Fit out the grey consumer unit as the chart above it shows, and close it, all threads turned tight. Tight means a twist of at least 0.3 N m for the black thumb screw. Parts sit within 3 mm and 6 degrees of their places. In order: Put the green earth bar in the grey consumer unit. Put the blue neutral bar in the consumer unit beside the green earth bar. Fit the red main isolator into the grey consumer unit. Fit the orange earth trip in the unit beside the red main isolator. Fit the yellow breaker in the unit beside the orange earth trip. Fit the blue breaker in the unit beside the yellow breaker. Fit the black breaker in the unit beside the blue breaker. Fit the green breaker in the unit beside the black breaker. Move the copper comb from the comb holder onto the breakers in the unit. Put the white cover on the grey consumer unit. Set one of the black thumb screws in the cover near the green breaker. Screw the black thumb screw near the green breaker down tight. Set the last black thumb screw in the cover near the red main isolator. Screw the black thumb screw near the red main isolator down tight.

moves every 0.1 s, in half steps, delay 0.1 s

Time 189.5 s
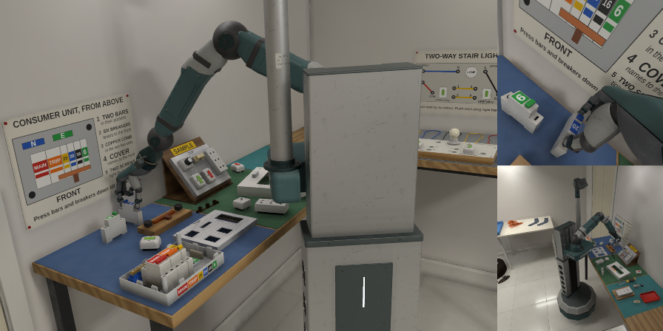C518 R399631578492599485412500547025t515518625i515573625m507543574e488514560

Rm500500497
Rt503533490i503466488m500500497
Rm500500497
Rt506533490m500500497
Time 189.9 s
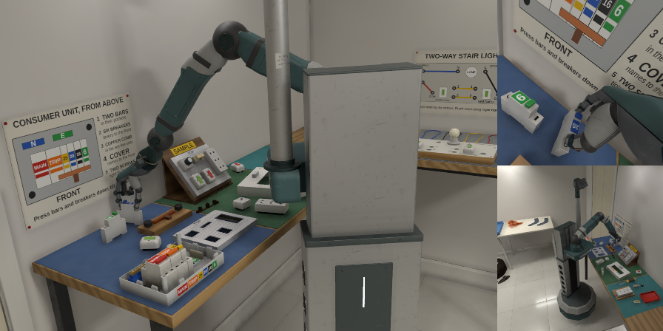C518 R399631578492599485412500547023t513519624i522572626m507544569e488514560

R502494500
R502468500t508533489m500500497
R500436500
R502404500502498498500t508534489m500500497
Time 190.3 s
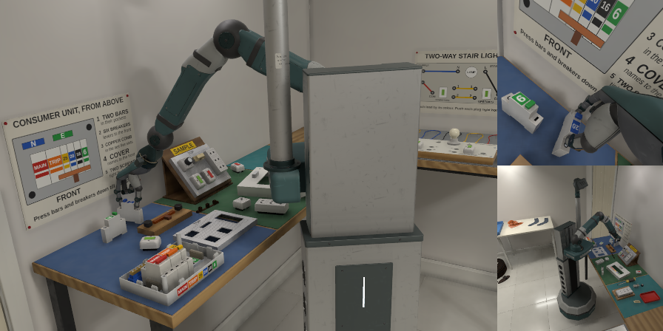C518 R400626578492599485412500547023t514519624i522572626m507544566e490510559

R506390501503494495500
R510412503508484489500
R516446502513474480500t507533489m500501499
R521476503519464475500
